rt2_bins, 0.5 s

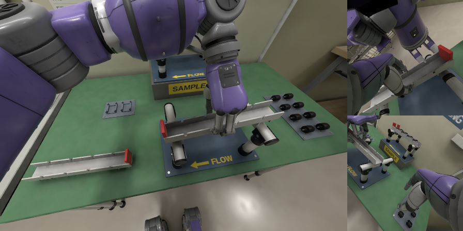R 249 -490 1097, 0 0 -100, 96 29 0, 28, tips 15 17 124, 15 76 126, 6 43 74, -10 40 66. L 315 -148 1036, 0 -12 -99, 100 -2 0, 38, tips 15 -20 124, 24 -73 125, 7 -73 125, -11 -43 56. Base. Head -11 52. Camera 169 -15 1276, 60 -12 -79, -20 -98 0

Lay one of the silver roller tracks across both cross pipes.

0 128 128 128 128 128 128 181 128 128 128 128 128 128 128 128 128 128 128 128 128 128 118 128 128 128 193 128 128 128 128 128 128 128 128 128 128 128 128 128 128 128 128 128
